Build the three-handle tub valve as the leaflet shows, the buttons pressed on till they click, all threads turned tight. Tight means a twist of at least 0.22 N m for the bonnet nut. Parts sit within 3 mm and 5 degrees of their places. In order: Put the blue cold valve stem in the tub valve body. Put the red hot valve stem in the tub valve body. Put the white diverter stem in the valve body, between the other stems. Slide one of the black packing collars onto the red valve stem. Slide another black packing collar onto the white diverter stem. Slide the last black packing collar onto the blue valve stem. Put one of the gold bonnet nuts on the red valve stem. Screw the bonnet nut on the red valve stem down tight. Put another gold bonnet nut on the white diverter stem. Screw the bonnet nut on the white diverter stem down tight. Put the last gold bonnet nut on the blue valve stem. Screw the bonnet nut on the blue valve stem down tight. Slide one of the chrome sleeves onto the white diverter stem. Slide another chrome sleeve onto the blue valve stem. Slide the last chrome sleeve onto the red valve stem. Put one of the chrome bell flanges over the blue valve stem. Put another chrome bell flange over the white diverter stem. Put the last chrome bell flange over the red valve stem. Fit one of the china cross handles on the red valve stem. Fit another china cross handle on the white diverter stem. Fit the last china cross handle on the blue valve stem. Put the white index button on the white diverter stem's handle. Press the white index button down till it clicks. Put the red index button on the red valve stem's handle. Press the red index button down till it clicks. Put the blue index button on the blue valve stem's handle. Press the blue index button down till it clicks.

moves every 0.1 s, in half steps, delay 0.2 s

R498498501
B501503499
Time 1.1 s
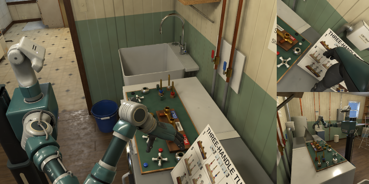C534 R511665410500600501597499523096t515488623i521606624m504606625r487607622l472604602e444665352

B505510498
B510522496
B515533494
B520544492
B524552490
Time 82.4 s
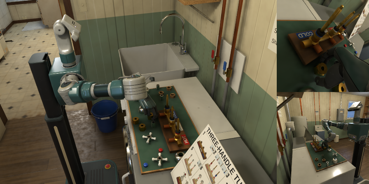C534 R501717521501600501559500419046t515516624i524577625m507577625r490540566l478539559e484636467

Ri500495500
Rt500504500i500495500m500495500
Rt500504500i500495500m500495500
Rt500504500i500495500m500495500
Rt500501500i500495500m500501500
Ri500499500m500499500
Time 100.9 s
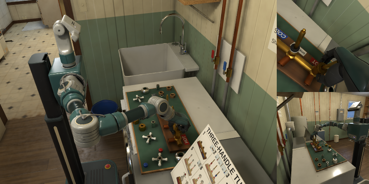C534 R533701468501600500596499527030t515524624i523569625m506570625r490540564l479539557e440646416

R498500502498602500500t503516496i499491498m500492498l500500498
R498498502498612500500t504520495i499489498m499490498r500500497l500500498
R498498502498618500500t504521494m499490497l500500498
R500498500498620500500t504520495m500491497r500501497l500501498e585472566
R500498500498622502500t504518496i498492498m500494498l500501498
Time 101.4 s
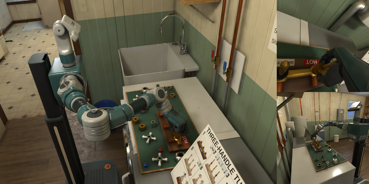C534 R533701468500600500587500450028t514524624i524568625m506568625r490540560l479540554e449644421

R500498500498624502500t504515496i498494498m500496498r500501498
R500500500498624502500t504513497i499495499m500498499r500501498e573488580
R498498500498624500500t504510498i499497499m501499499l500501499e564482581
R498498500498624500500t505510498i499496499r499501499e553474579
R500498500498624500500t505513498i499495499m500497499r499502499
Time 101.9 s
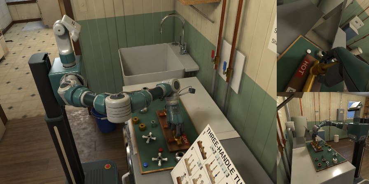C534 R533701468500600500502500400029t513524624i524568625m505568625r490542557l478541552e469639438

R500496500500620500500t506515497i499493499m500495499e538502558
R500498498500610500500t505512498i499494499m500496499r500501500e529510545
R500496498500572500500t501503499i500498499m500498499r500499500
R498498498500534500500t500499500i500500499m500500499
Rt501498500i500501500m500501500r500499500
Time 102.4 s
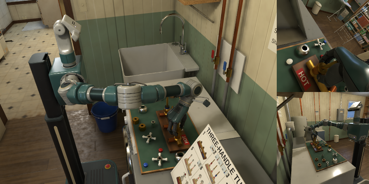C534 R533701469500600500418500443029t513524624i524568626m506569625r490543556l478542551e479637453

R498498498500494500500t501497500i500502500m501502500
R498498500500454500500t501498500i500503500m501503500
R498498500500412500500t502496500i500506500m501505500r500500502l500499501
R496498501500386500500t502496500m500505500l501497503e473468467
R496498501500380500500t502498500m500503500r500499506l501497504
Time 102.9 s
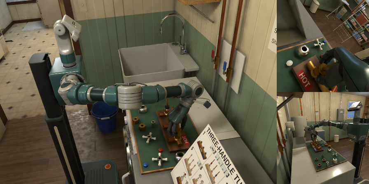C534 R533701468500600500425500433036t512520624i524571625m506572625r490542556l478542551e479637454

R496498501500378500500r500499504l501499505
R498498502500378500500r500497504l500500504
R498500502500380500500t501501500r500498503l500500502
R497500504500380498500r500499503l500500502e428524416
R497500504502380498500e420546413
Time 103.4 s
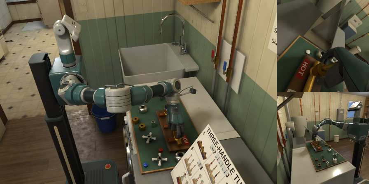C534 R533701468500600500520500402043t514518624i524575625m506576625r490540562l478539557e469631441

R498498502502380498500l501500502
R500498502500382500500r500501501
R500496502500384498500t500502500i500498500m500498500r500501502
R500498502502394498500t500505500i500495500m500496500
R500498500502404498500m500496500
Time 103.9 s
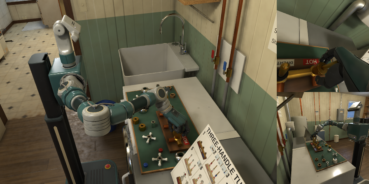C534 R533701468500600499594500466043t515518624i524575625m506576625r490540565l479539559e450639422

R500498500502424498500t500504500i500495500m500496500
R500498500502458498500t499500500i500501500m500496500
Rt499503500i500499500m500499500
Rt499511498i499495499m500497499r500500498l500500499
R500500500500500500500t500519495i499490498m500494498r500500497l500500497
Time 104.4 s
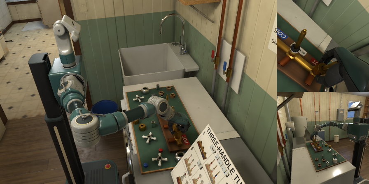C534 R533701468501600500596499528035t516521624i524571625m506570625r490540566l479539559e440645416

Rt500522494i499490497m500493497
Rt500522494i499489498m500492498r500500497
R500498500500504502500r500500497l501501498
R500498500500532502500l501501498
R500500500500566502500i498490497r500500497l501501498e517506507
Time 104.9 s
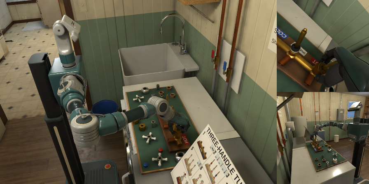C534 R533701468501600500596499529030t517523624i524569625m507568624r490540563l479539556e440646416

R498500500500592500500l500500498
R498500500500606500500r500501497l500500498
R498500500498614502500e572472545
R498500498498620502500t502522494r500501498l500501498
R498498498498622502500
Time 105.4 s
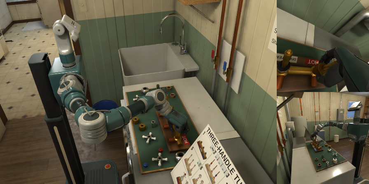C534 R533701469501600501594500465030t515523624i524568625m507568625r490540559l479540553e446645419

R498498498498622502500t503522494r500501498
R498498498498622502500e577486577
R496498497498622502500e569486577
R496498499500624502500r499502499l500501499e560478580
R496498499500624502500e551474579
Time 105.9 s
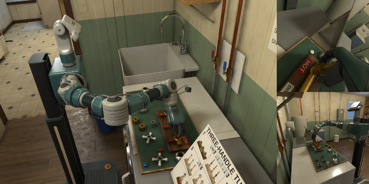C534 R533701468501600500518500402030t515523624i524568625m507567624r490542556l478541551e466640435

R498498500500622500500
R498498500500620500500
R496498499500604500500t502514497i499495499m500496498e526516538
R496496501500564500500t501503500i500499500m500499500
R498496502t501499500i500501500m500501500
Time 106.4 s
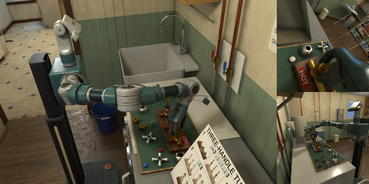C534 R533701468501600500425501434029t515523624i524568625m506568625r490543556l478542551e478638451

R498498502502506500500t501498500i500502500m500501500
R498498502502488500500t500498500i500503500m500502500
R497498504500446500500t500497500i500503500m500502500
R495498503500404500500t500496500i500505500m500505500r500499502l500499502
R496498501500382500500t500497500m500505500r501496504e469468463
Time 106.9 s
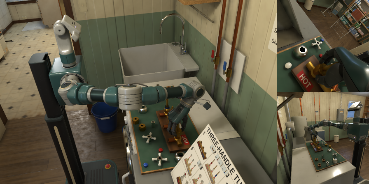C534 R533701468501600500417500444035t515521624i524570625m507570625r490543556l478542551e479638454

R496498499500378500500i500503500r500499505l501498505
R498500500500378500500i500502500r500499503l501497504
R498500502500380500500r500500506l501498505
R497500504502380500500l500499504
R497498504502380500500t500501500r500500504e426528416
